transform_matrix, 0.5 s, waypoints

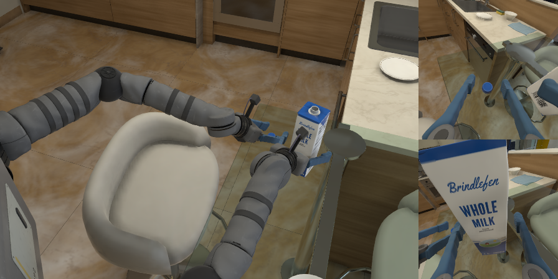R 859 99 82, 80 44 -40, 49 -87 0, 124. L 840 245 19, 81 10 -57, 13 -99 0, 65. Camera 269 -508 888, 30 65 -70, 91 -41 1
right matrix: 0.355 0.485 0.799 0.859 0.194 -0.874 0.445 0.099 0.914 -0.003 -0.405 0.082; gripper: 0.124
left matrix: 0.567 0.126 0.814 0.840 0.072 -0.992 0.103 0.245 0.821 0.000 -0.571 0.019; gripper: 0.065

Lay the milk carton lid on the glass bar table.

right matrix: 0.356 0.485 0.799 0.829 0.195 -0.875 0.444 0.082 0.914 -0.003 -0.406 0.096
left matrix: 0.567 0.125 0.814 0.835 0.073 -0.992 0.101 0.247 0.820 0.002 -0.572 0.056
